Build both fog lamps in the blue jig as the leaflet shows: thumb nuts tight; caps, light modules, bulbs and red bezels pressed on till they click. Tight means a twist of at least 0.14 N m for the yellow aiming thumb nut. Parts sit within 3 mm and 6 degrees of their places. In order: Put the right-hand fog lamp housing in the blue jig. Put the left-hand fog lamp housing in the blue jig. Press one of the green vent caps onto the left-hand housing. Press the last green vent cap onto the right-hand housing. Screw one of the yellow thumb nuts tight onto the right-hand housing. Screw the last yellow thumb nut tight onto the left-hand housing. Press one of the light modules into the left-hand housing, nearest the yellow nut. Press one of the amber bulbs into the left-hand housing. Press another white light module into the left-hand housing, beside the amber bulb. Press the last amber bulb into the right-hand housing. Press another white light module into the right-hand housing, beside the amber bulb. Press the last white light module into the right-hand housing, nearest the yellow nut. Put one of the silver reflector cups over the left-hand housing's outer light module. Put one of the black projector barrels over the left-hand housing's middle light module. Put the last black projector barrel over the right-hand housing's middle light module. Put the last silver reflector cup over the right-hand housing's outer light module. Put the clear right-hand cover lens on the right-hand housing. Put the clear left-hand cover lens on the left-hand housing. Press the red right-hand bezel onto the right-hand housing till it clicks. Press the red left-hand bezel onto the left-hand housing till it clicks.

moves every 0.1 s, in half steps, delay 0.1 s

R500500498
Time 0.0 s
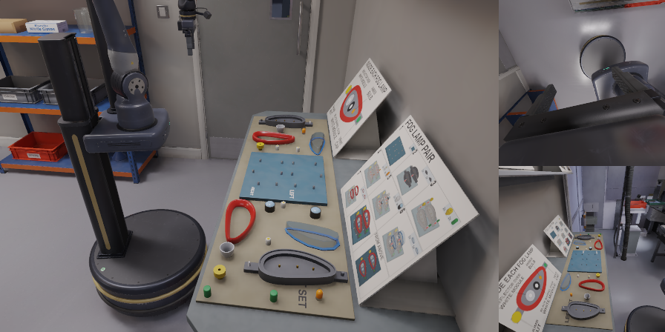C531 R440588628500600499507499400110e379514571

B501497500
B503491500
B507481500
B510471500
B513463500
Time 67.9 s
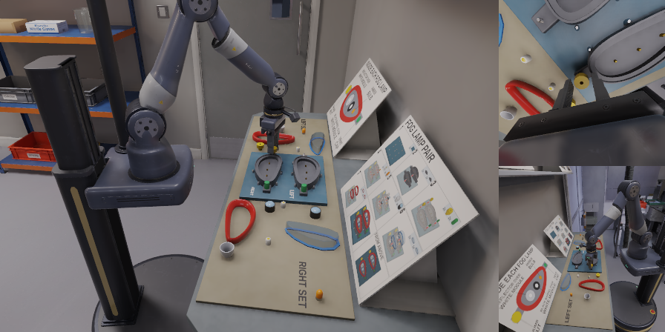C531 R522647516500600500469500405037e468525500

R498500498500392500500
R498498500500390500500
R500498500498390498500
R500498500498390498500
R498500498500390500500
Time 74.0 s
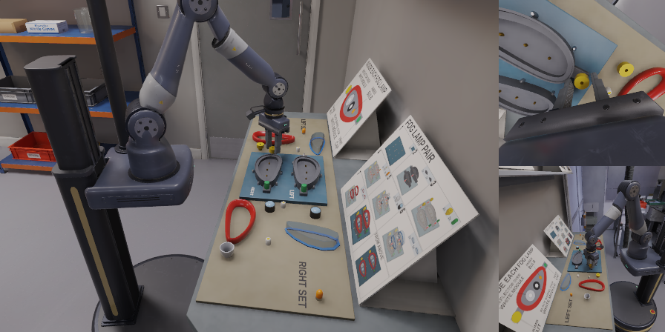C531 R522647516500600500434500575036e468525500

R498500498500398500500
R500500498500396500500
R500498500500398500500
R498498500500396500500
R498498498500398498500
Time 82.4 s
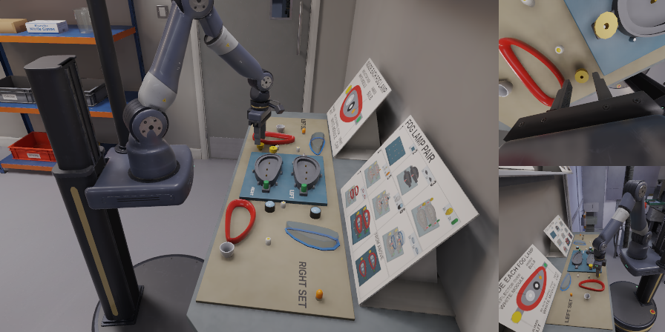C531 R511648536500600500462500408042e463525509

hold
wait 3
R500508496
R501518494
R500522496
R500520498
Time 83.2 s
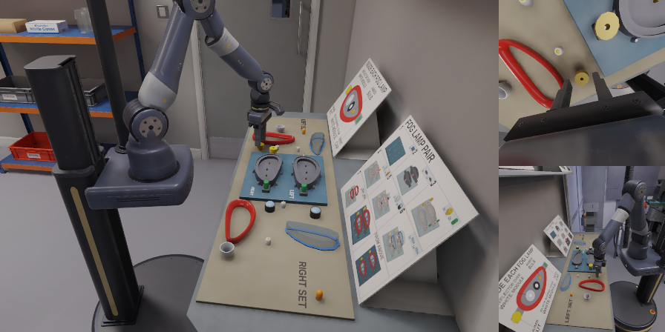C531 R511650535500600500461500408042e465526510

R498512498
R498504498
hold
R500498500500500500475
hold
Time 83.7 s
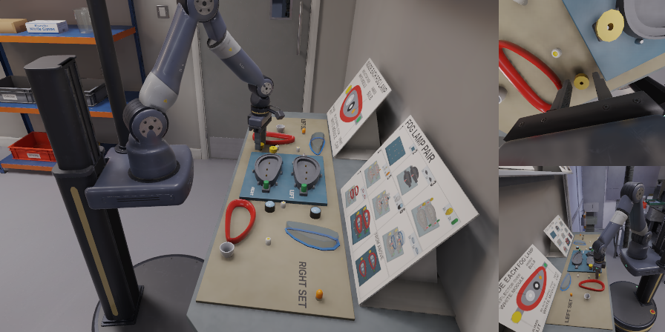C531 R511653535500600500461500408042e466527511

hold
R498500498
hold
hold
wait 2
R498476498
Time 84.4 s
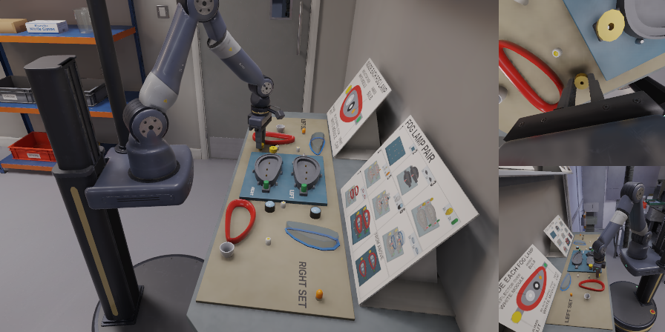C531 R511653536500600500461500408025e466527511

R503452494500498500500
R522436484500488500500
R539438474500474500500
R544454471500452500500
R544472471500428500500
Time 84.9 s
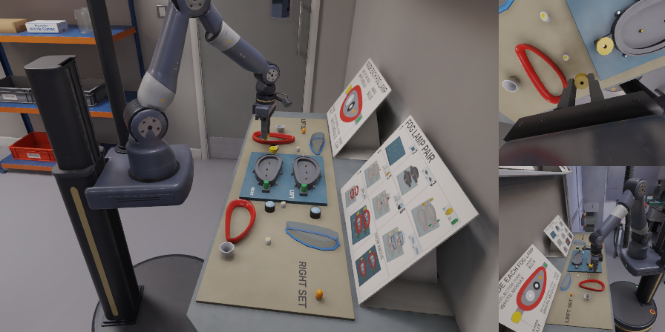C531 R517640532500600500475500403025e462523506

R541488473500418500500
R539492474498416500500
R539494474498416498500
R537498474500418498500
R537500474500418500500
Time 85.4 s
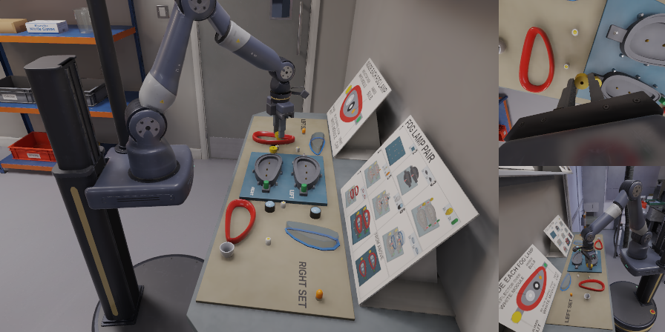C531 R528637525500600500549500413025e466525503

R537498474500416500500
R537498474498416498500
R539498474498414498500
R539500474500416500500
R539500474500420500500
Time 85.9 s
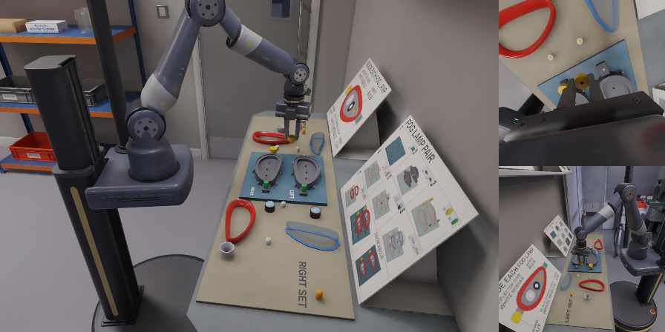C531 R539637519500600500597500475025e472528501

R541508473500434498500
R544516471500448498500
R529524479500470500500
R509524493
R498514500
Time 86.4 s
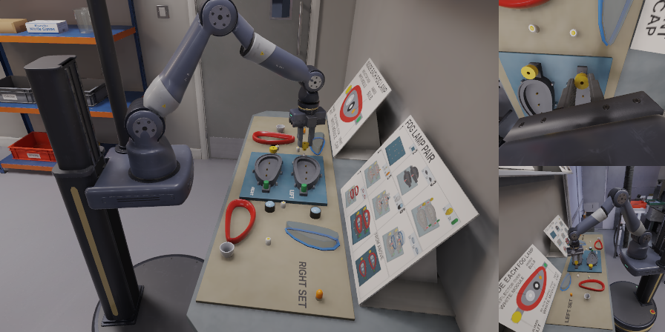C531 R549642513499600500598500521025e481534499

hold
hold
R498498498
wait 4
R498502498
R498506498
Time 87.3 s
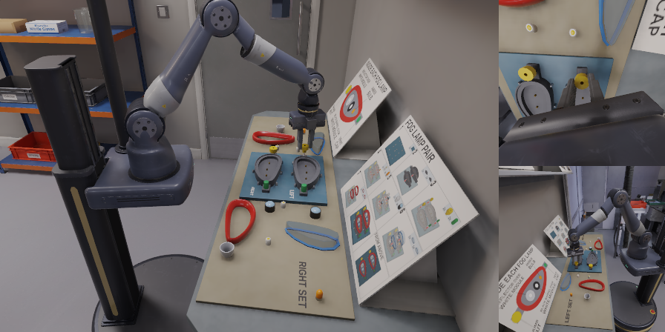C531 R549643513500600500598500521025e482535499

R498510498
R498510500
R498508500
R498508500
R498508498
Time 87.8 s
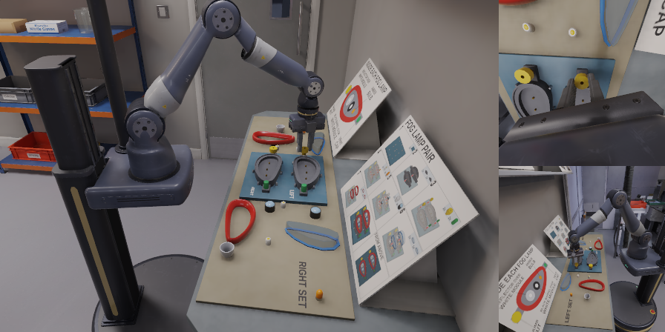C531 R549646513500600500598500521025e483535499

R498508498
hold
hold
R498504498500546500500
R498504498500590500500
R498504498500608500500
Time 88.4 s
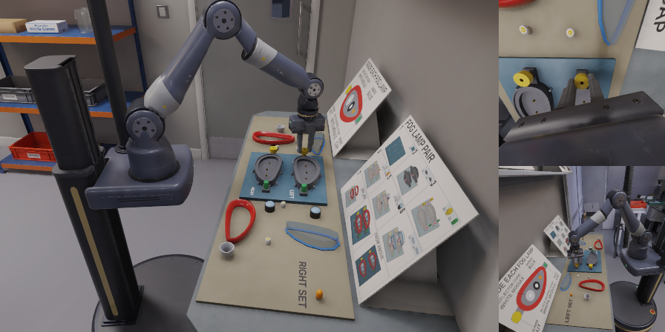C531 R549647513500600500600500508025e483536499

R498504498500610500500
R498504498500610500500
R498504498500610500500
R498504498500610500500
R498504498500612500500
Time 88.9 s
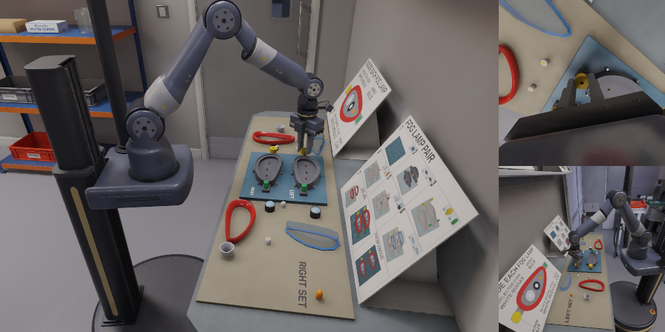C531 R549647512500600500560500420025e483536499

R498504498502610500500
R498504498502608500500
R498504498502612500500
R498504498502612500500
R498504498502608500500
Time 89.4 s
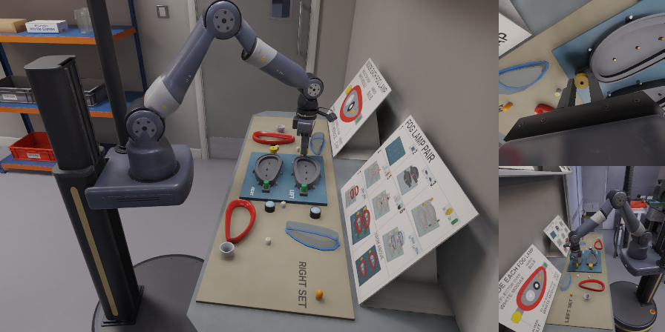C531 R549647512500600500461500408025e483536499

R498504500502608500500
R498504500502612500500
R498504500502610500500
R498504500502610500500
R498504500502612500500
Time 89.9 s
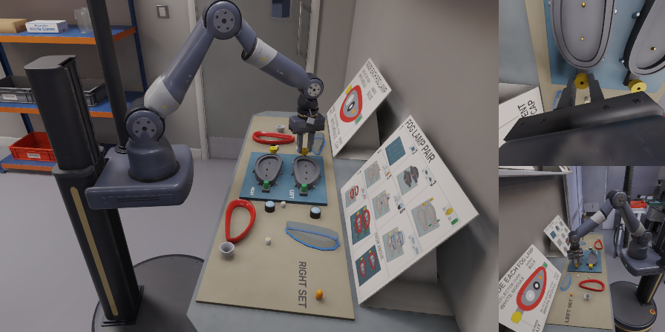C531 R549647512500600500401500484025e483536499

R498504500502610500500
R498504500500608500500
R498504500500610500500
R498504500502602498500
R498504500500564498500
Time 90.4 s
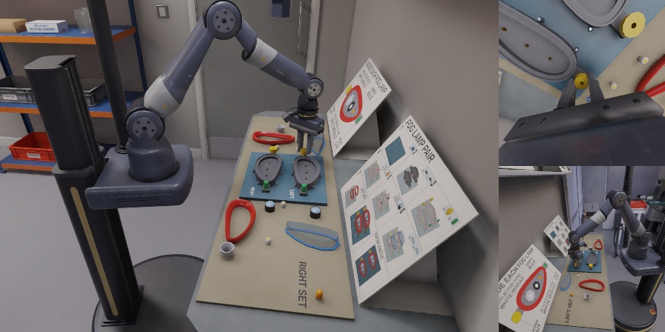C531 R549647512500600500436500577025e483536499

R498504500500524500511
hold
hold
hold
R498498498500492500500
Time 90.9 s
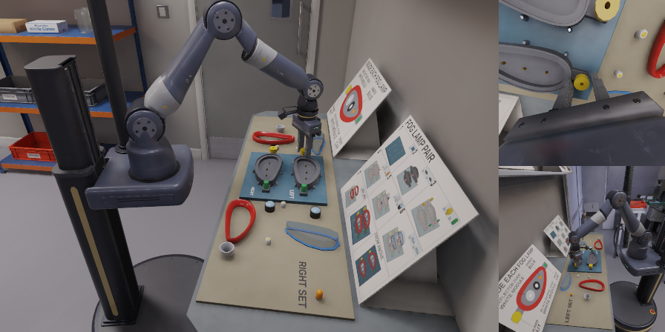C531 R549648513500600500460500592036e483536499

R498498498500454500500
R498498498500414500500
R498498500500394500500
R500498500500390500500
R500498498500390498500
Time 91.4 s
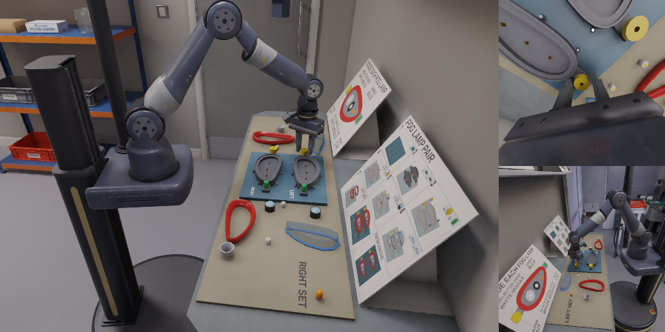C531 R549647512500600500418500558036e483536499

R498498498500390498500
R498498498500388500500
R498498500500390500500
R498498500500390500500
R498498500498390500500
